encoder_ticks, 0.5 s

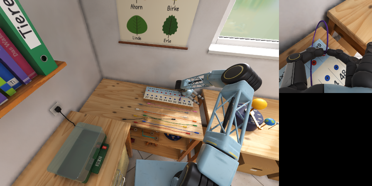R joints 34 66 38 92 69 -60 31, 859 -278 80, 34 -63 -70, -83 -55 9, 7, tips 0 -17 158, 30 125 157, 0 14 160, -30 124 157. Torso joints 561. Base. Camera 21 207 934, 70 4 -72, 5 -100 0
2439,2795,2481,3098,2835,1362,2406,7,0,-17,158,30,125,157,0,14,160,-30,124,157,561,0,0,2048

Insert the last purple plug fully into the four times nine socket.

2439,2795,2481,3098,2835,1362,2406,0,0,-5,152,30,118,163,0,-5,150,-30,118,162,561,0,0,2048
